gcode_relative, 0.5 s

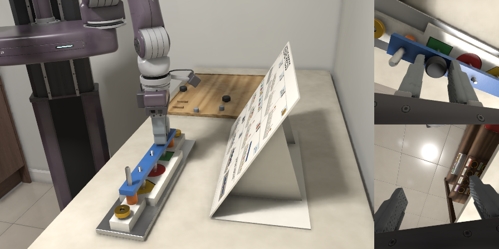R 332 -110 310, 0 0 -100, 0 100 0, 94. L 419 287 92, -1 0 -100, 97 -24 -1, 37. Base. Camera 1166 206 465, -89 17 -42, 22 97 -6

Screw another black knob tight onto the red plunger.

T2 G91 G1 X-2.3 Y4.4 Z23.6 A0.0 B0.1 C2.5 S36.7
